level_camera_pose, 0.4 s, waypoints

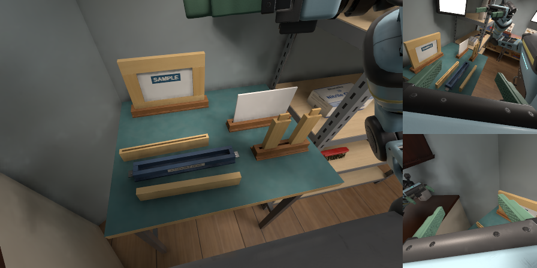R 16 47 262, -92 18 34, 35 3 94, 110. L -344 119 90, 82 25 51, 52 1 -85, 110. Base. Head -12 49. Camera 512, 0 76 65, 100 0 0
R504512315408518534535503594110 L414530273582525551552501415110 B500500500 E500500

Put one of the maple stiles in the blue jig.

R501520318407524529530503595070
